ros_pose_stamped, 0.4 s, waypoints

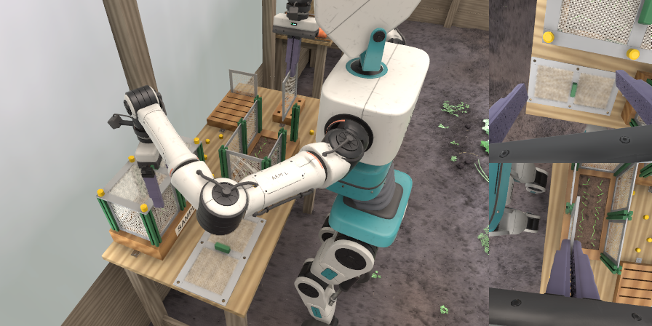R 313 -98 405, -1 18 -98, 100 8 0, 3. L 449 400 307, 0 0 -100, 42 -91 0, 128. Base. Camera -82 867 1025, 37 -61 -70, -87 -48 -4
right_pose: {position: {x: 0.3126, y: -0.0984, z: 0.4048}, orientation: {x: -0.676, y: -0.731, z: -0.063, w: 0.067}}
right_gripper: {position: 0.0028}
left_pose: {position: {x: 0.4493, y: 0.4005, z: 0.3075}, orientation: {x: 0.977, y: 0.215, z: 0.000, w: 0.001}}
left_gripper: {position: 0.1280}
base: {forward: 0.0000, left: 0.0000, turn_left: 0.000}

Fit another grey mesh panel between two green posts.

right_pose: {position: {x: 0.3089, y: -0.0952, z: 0.3957}, orientation: {x: -0.670, y: -0.736, z: -0.064, w: 0.074}}
right_gripper: {position: 0.0000}
left_pose: {position: {x: 0.4498, y: 0.4001, z: 0.3075}, orientation: {x: 0.977, y: 0.215, z: 0.000, w: 0.001}}
